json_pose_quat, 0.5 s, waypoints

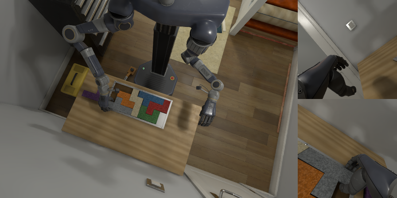R 512 -209 848, 0 16 -99, 100 3 1, 54, tips 15 10 124, 20 79 126, 3 79 125, -13 79 121, -28 76 109. L 407 413 971, 60 2 -80, -80 1 -60, 68, tips 15 -6 124, 21 -88 126, 4 -88 125, -13 -89 121, -28 -91 108. Base. Camera 584 113 1956, -19 -6 -98, -34 94 1
{"right": {"position": [0.512, -0.209, 0.848], "rotation": [0.055, -0.695, -0.714, -0.058], "gripper": 0.054, "thumb": [0.015, 0.010, 0.124], "index": [0.020, 0.079, 0.126], "middle": [0.003, 0.079, 0.125], "ring": [-0.013, 0.079, 0.121], "little": [-0.028, 0.076, 0.109]}, "left": {"position": [0.407, 0.413, 0.971], "rotation": [0.231, -0.671, 0.670, -0.217], "gripper": 0.068, "thumb": [0.015, -0.006, 0.124], "index": [0.021, -0.088, 0.126], "middle": [0.004, -0.088, 0.125], "ring": [-0.013, -0.089, 0.121], "little": [-0.028, -0.091, 0.108]}, "base": [0.000, 0.000, 0.000]}

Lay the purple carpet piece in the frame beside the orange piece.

{"right": {"position": [0.511, -0.208, 0.858], "rotation": [0.055, -0.695, -0.714, -0.057], "gripper": 0.059, "index": [0.020, 0.083, 0.126], "middle": [0.004, 0.083, 0.125], "ring": [-0.013, 0.083, 0.121], "little": [-0.028, 0.085, 0.109]}, "left": {"position": [0.407, 0.413, 0.970], "thumb": [0.015, -0.005, 0.124], "middle": [0.004, -0.089, 0.125]}}
